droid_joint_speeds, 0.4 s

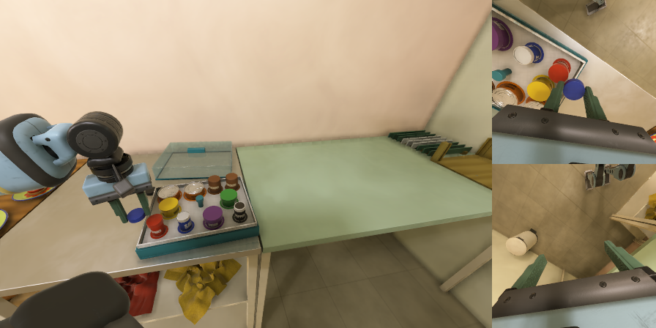R joints 38 126 25 112 136 -101 33, 340 -369 337, 0 0 -100, 0 100 0, 110. L joints 112 94 -67 130 99 -100 95, 339 430 117, 0 1 -100, -85 52 1, 38. Torso joints 347. Base. Head 30 32. Camera 212 44 450, 74 42 -53, 49 -87 0

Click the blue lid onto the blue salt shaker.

[0.00, 0.00, 0.00, 0.00, 0.00, 0.00, 0.00, 0.00, 0.15, -0.74, -0.11, -0.20, -0.08, -0.12, 0.52, 0.73, 0.000, 0.000, 0.000, 0.000, 0.00, 0.00]
